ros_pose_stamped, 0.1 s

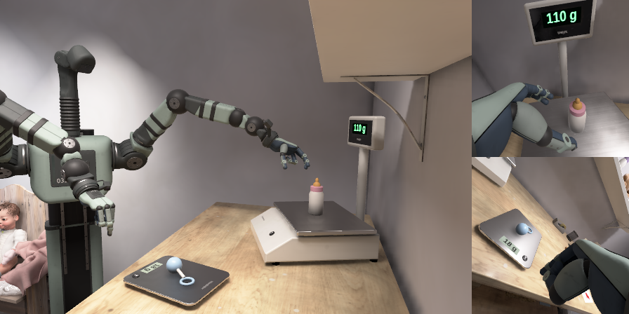R 526 59 115, 24 9 -97, 89 38 26, 0, tips 18 37 67, 14 40 105, 5 37 62, -9 34 56. L 552 648 254, 64 -8 -77, -12 -99 0, 70, tips 12 2 105, 20 -81 105, 5 -81 105, -8 -34 55. Camera 1393 -48 415, -87 48 -12, 48 87 1
right_pose: {position: {x: 0.5262, y: 0.0588, z: 0.1145}, orientation: {x: 0.549, y: 0.826, z: 0.106, w: 0.076}}
right_gripper: {position: 0.0000}
right_thumb: {thumb_x: 0.0180, thumb_y: 0.0369, thumb_z: 0.0675}
right_index: {index_x: 0.0144, index_y: 0.0403, index_z: 0.1047}
right_middle: {middle_x: 0.0052, middle_y: 0.0368, middle_z: 0.0623}
right_ring: {ring_x: -0.0087, ring_y: 0.0337, ring_z: 0.0557}
left_pose: {position: {x: 0.5523, y: 0.6479, z: 0.2545}, orientation: {x: 0.938, y: -0.056, z: 0.341, w: 0.022}}
left_gripper: {position: 0.0705}
left_thumb: {thumb_x: 0.0124, thumb_y: 0.0023, thumb_z: 0.1046}
left_index: {index_x: 0.0200, index_y: -0.0808, index_z: 0.1054}
left_middle: {middle_x: 0.0049, middle_y: -0.0808, middle_z: 0.1054}
left_ring: {ring_x: -0.0084, ring_y: -0.0339, ring_z: 0.0554}

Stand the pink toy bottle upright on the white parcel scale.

finished: true
